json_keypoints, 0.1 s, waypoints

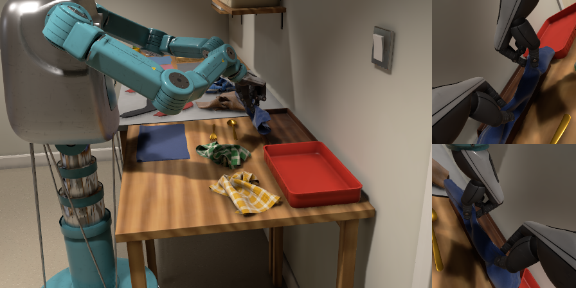R 595 -53 129, 12 0 -99, 95 29 11, 0, tips 15 35 125, 17 50 125, 6 45 63. L 602 65 115, 12 0 -99, -91 41 -10, 0, tips 16 -36 125, 17 -51 125, 7 -45 62. Base. Camera 187 -1520 603, 17 92 -37, 98 -19 -3
{"right": {"points": [581.5, -52.5, 247.9, 586.0, -55.6, 127.6, 605.0, -49.7, 129.8], "thumb": [14.9, 35.2, 124.7], "index": [17.4, 49.5, 125.1], "middle": [6.4, 45.1, 62.6]}, "left": {"points": [587.9, 64.7, 234.1, 592.9, 69.3, 113.9, 611.0, 61.1, 115.9], "thumb": [16.4, -35.8, 125.4], "index": [16.7, -50.5, 125.4], "middle": [6.5, -45.3, 62.4]}, "base": [0.0, 0.0, 0.000]}

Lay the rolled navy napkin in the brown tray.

{"right": {"points": [615.3, -47.9, 246.3, 622.4, -51.0, 126.2, 641.3, -45.1, 128.8], "thumb": [16.9, 56.9, 117.5], "index": [20.5, 30.4, 116.0], "middle": [6.3, 45.2, 62.5]}, "left": {"points": [621.2, 70.0, 231.9, 628.4, 74.6, 111.7, 646.4, 66.3, 114.2], "thumb": [17.6, -59.1, 116.7], "index": [21.0, -30.1, 115.8], "middle": [6.6, -44.6, 63.1]}}
